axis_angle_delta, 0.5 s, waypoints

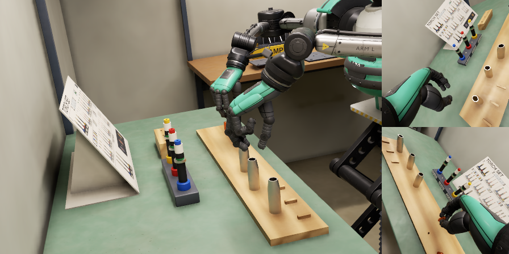R 449 -146 103, -1 0 -100, 86 51 0, 1, tips 15 39 124, 24 56 125, 6 53 125, -10 41 58, -22 41 53. L 523 288 180, 0 1 -100, -86 50 1, 18, tips 15 -31 124, 24 -63 125, 7 -63 125, -10 -40 66, -22 -39 59. Base. Camera 775 1106 519, -15 -93 -32, -97 20 -12

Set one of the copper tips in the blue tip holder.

right position: 12.2 14.5 7.7; rotation: -0.15 0.93 -0.33 0.1; gripper: 0.0; thumb: 0.1 0.6 -0.2; index: -0.1 -0.3 -0.1; middle: 0.0 -0.2 -0.1; ring: 0.0 0.0 0.0; little: 0.1 -0.1 0.1
left position: 0.0 0.0 0.0; rotation: -0.70 0.71 0.01 0.1; gripper: 1.8; thumb: 0.0 0.0 0.0; index: 0.0 0.0 0.0; middle: 0.0 0.0 0.0; ring: 0.0 0.0 0.1; little: 0.0 0.0 0.0
base: 0.0 0.0 0.0
